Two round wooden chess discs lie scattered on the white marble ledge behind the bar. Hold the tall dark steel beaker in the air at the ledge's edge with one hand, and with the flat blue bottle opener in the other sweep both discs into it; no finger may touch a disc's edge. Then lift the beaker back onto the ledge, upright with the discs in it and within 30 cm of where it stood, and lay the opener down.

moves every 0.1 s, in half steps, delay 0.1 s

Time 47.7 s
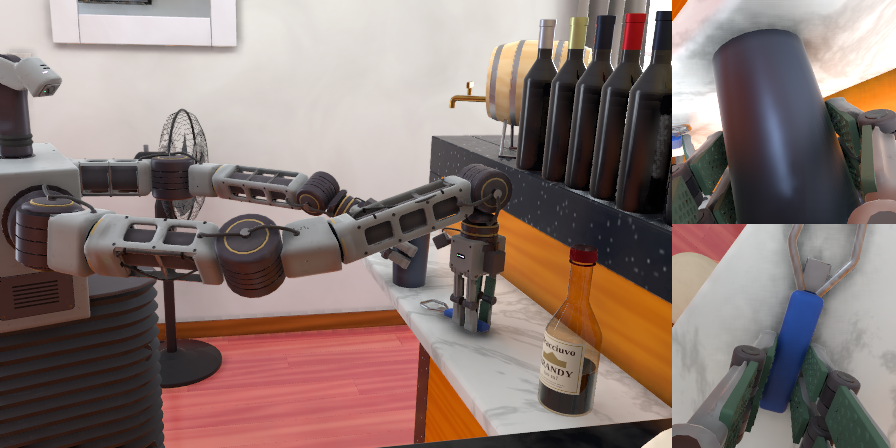C515 R566609520500600500580500560022e471576496 L543598576586544473530500595074e403574637

L496496501
hold
hold
hold
hold
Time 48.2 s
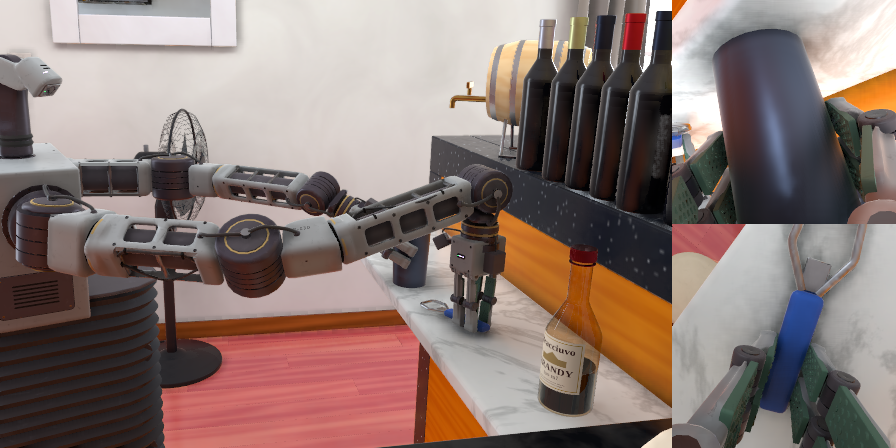C515 R566609520500600500580500560022e471576497 L543598575586544473530500595074e403574637

hold
R496502499
R496508499500500500529 L494496503502500500537
hold
R494498501
hold
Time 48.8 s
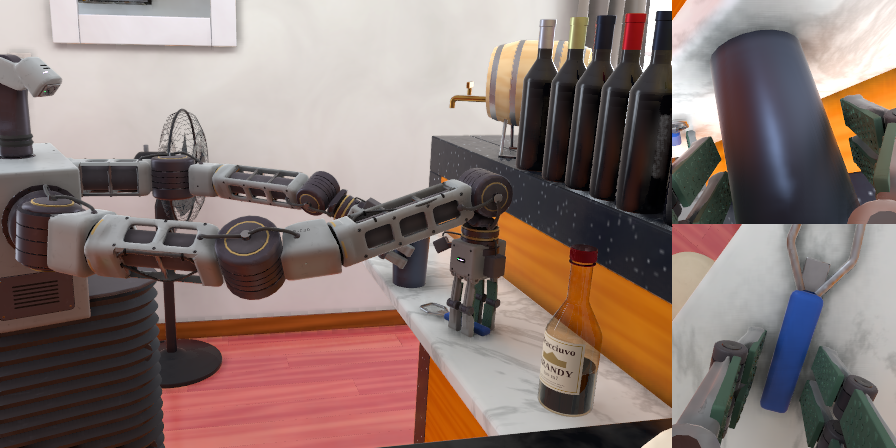C515 R566611520500600500580500560050e470576496 L543598576586544473530500595102e403573637

hold
hold
R496494501 L492496501
R496480501 L480494505
R494462501 L465490509
R488446502501500494500 L446486517
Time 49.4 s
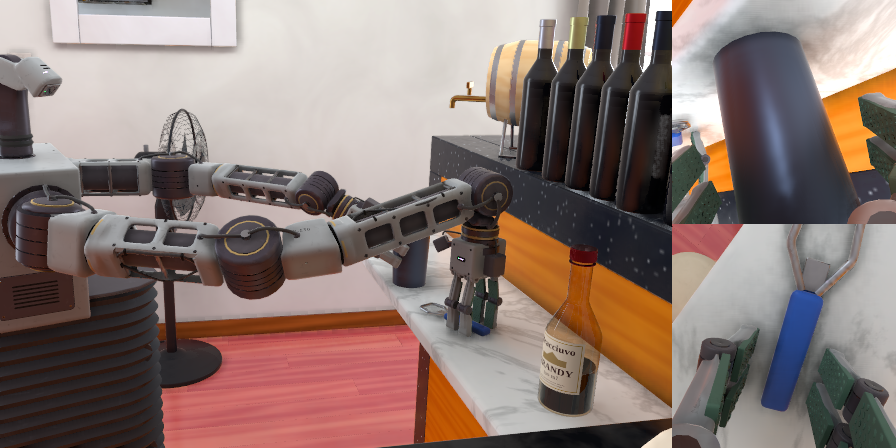C515 R566609519500600500580500560051e470576497 L542598576586544473530500595112e402573639

R482440500501500490533 L432484521
R475444497500500486500 L432484521
R471450498502500484500 L436486517
R469454498502500482500 L440488516
R466456499502500482500 L442488516
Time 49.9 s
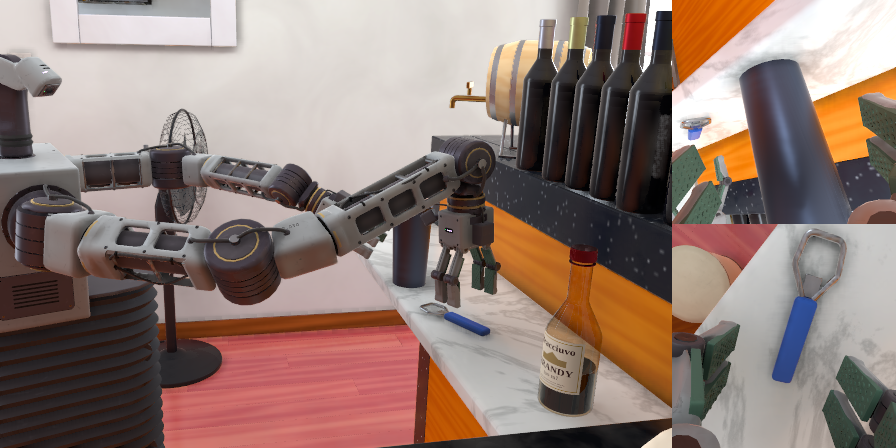C515 R562596519510600501579492560085e468576487 L526595581586544474530500595111e396571658

R464462499502500482500 L448490517
R474474500502500488500 L465492511
hold
L498498500
R498498500
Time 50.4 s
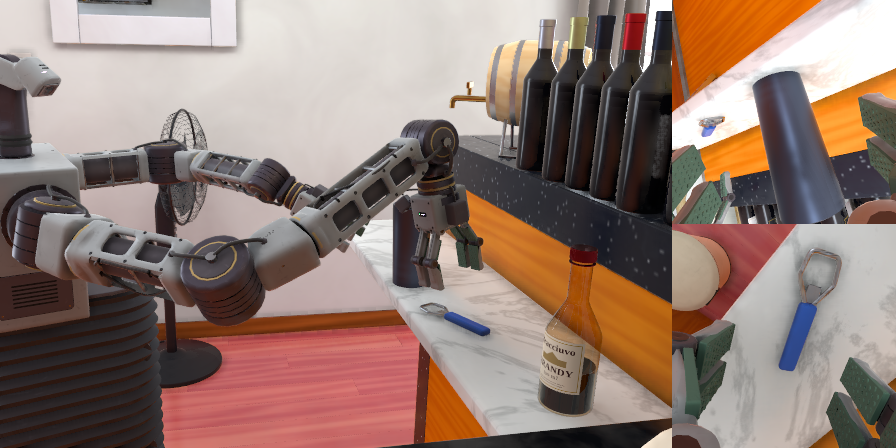C515 R555588519523597502578481560084e464579475 L516593584586544473530500595111e391570667

hold
hold
hold
hold
hold
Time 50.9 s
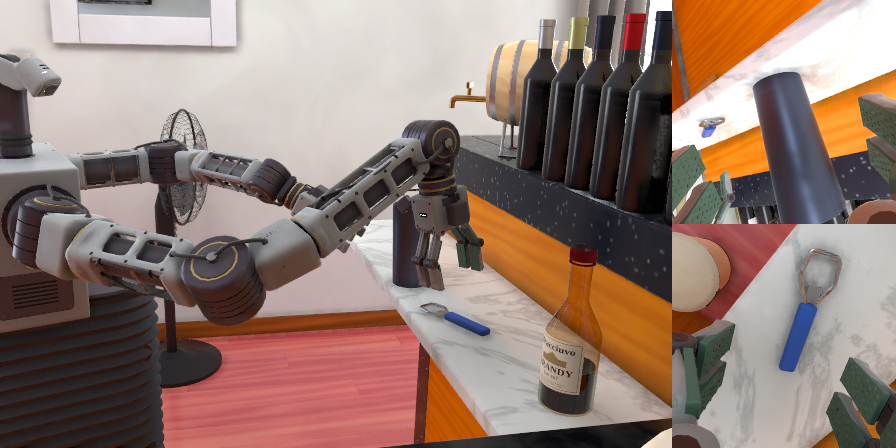C515 R555588519522597502578481560084e464579475 L516593584586544473530500595111e391570667

hold
hold
hold
hold
hold
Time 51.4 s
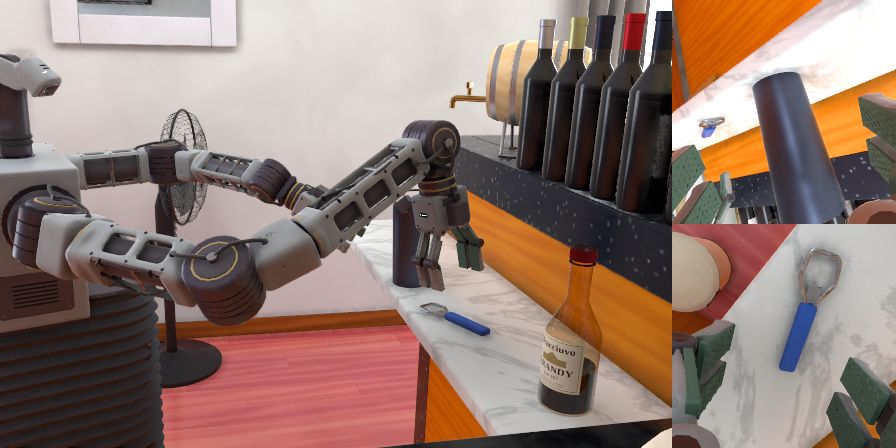C515 R555588519522597502578481560084e464579475 L516593584586544473530500595112e391570667

done
